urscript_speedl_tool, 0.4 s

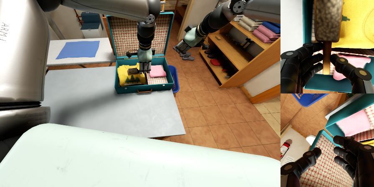R 241 337 547, -26 82 51, -53 32 -79, 23, tips 0 -21 145, 23 20 146, 0 20 146, -23 20 147. L 20 416 433, -2 100 0, -14 0 99, 11, tips 0 14 144, 23 -16 146, 0 -15 146, -23 -14 146. Base. Head 8 58. Camera 575, 0 85 53, 100 0 0

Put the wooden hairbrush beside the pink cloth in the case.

speedl(in_tool([-0.001, -0.044, -0.041, 0.17, -0.26, -0.49]), a=5) # right
rq_move(218) # right
set_thumb([0.000, 0.008, -0.003]) # right
set_index([0.000, -0.005, 0.000]) # right
set_middle([0.000, -0.005, 0.000]) # right
set_ring([0.000, -0.010, -0.001]) # right
speedl(in_tool([-0.093, 0.000, 0.019, 0.00, 0.00, 0.00]), a=5) # left
rq_move(255) # left
set_thumb([0.000, 0.000, 0.000]) # left
set_index([0.000, 0.000, 0.000]) # left
set_middle([0.000, 0.000, 0.000]) # left
set_ring([0.000, 0.000, 0.000]) # left
set_base([0.000, 0.000, 0.000])
set_head([0.00, 0.00])
